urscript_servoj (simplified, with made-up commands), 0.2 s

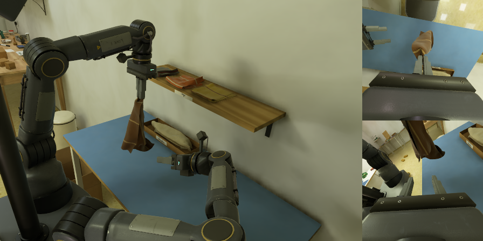R joints 58 55 76 105 -5 61 -61, 402 -89 219, -19 91 -37, 92 3 -40, 48. L joints -71 37 -76 69 -162 -103 6, 424 96 392, -6 -3 -100, -8 100 -3, 3. Torso joints 523. Base. Camera -75 -664 784, 60 64 -48, 75 -66 6
right: servoj([1.0171, 0.9663, 1.3186, 1.8276, -0.0832, 1.0663, -1.0720])
right: rq_move(143)
left: servoj([-1.2328, 0.6510, -1.3195, 1.1995, -2.8260, -1.8003, 0.1083])
left: rq_move(248)
set_torso([0.523])
set_base([0.000, 0.000, 0.0000])

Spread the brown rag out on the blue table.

right: servoj([0.9488, 1.0088, 1.2837, 1.8394, -0.0615, 1.0069, -1.0288])
left: servoj([-1.2715, 0.6551, -1.3818, 1.2290, -2.8335, -1.7768, -0.0723])
left: rq_move(255)
